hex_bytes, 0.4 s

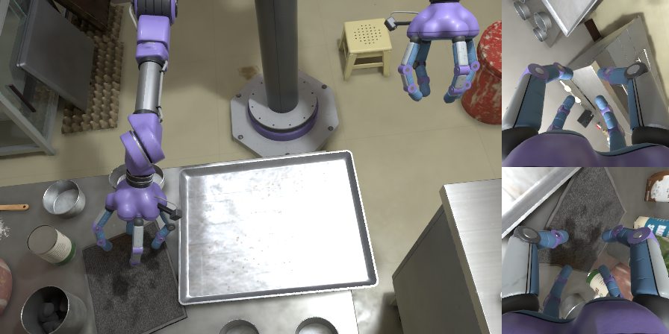R -391 1013 347, -29 80 -53, -90 -42 -14, 92, tips 0 -56 179, 56 0 179, 0 56 179, -56 0 179. L 321 810 595, -4 71 -71, -24 68 69, 70, tips 0 44 179, 44 0 179, 0 -45 179, -45 0 179. Camera 1094, -9 88 47, 99 10 0

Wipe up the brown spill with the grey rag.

8017E87F57E87E182D870800800800800800800800800800800800800800800800800800800A45800800800800800800800800800800800800
